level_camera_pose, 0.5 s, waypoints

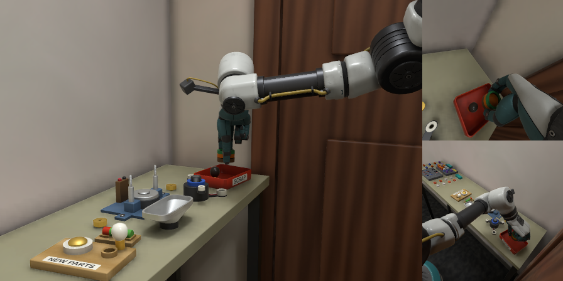R 37 220 990, 0 100 0, 1 0 100, 35, tips 15 22 124, 24 72 126, 6 72 125, -10 43 56, -22 42 51. Base. Camera 284, 0 18 98, 100 0 0
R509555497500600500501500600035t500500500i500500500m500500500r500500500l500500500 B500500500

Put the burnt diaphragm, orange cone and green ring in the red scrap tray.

R509556497500600500502500600020t501512498i499491498m500495499l501499501
